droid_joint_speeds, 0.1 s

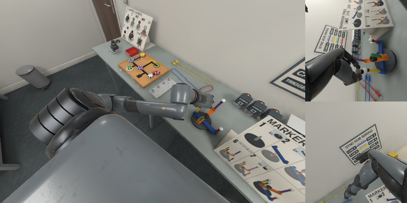R joints 7 68 38 126 -108 78 -82, 494 -276 500, 59 67 -45, 70 -70 -12, 96, tips 17 -13 122, 29 106 123, 6 107 125, -18 107 121. L joints 17 38 -50 133 8 -62 -6, 485 13 172, 56 9 -82, -35 93 -14, 7, tips 17 -28 123, 24 -57 125, 6 -45 63, -14 -43 56. Torso joints 741. Base. Head 37 57. Camera 105 42 632, 43 33 -84, 61 -79 0

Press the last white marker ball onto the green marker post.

[0.01, 0.01, -0.01, 0.00, 0.00, 0.00, 0.01, 0.00, 0.000, 0.000, 0.000, 0.000, 0.000, 0.000, 0.000, 0.000, 0.000, 0.000, 0.000, 0.000, 0.16, -0.16, -0.29, 0.03, 0.03, -0.01, -0.13, 1.00, 0.000, 0.000, 0.000, 0.000, 0.000, 0.000, 0.000, 0.000, 0.000, 0.000, 0.000, 0.000, 0.000, 0.000, 0.000, 0.00, 0.00, 0.00]
